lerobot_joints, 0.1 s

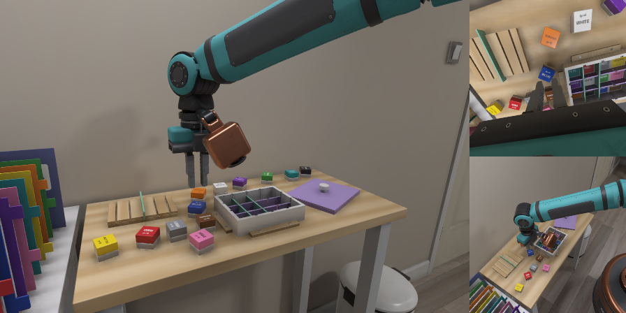R joints -21 14 95 0 71 -149, 736 261 84, 0 0 -100, -17 -99 0, 17. Camera 234 505 294, 80 -54 -27, -56 -83 1
{"j1.pos": -21.2, "j2.pos": 14.0, "j3.pos": 94.9, "j4.pos": -0.1, "j5.pos": 71.1, "j6.pos": -148.9, "grip.pos": 15}

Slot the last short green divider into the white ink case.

{"j1.pos": -23.7, "j2.pos": 19.7, "j3.pos": 87.1, "j4.pos": -0.1, "j5.pos": 72.8, "j6.pos": -145.5, "grip.pos": 15}
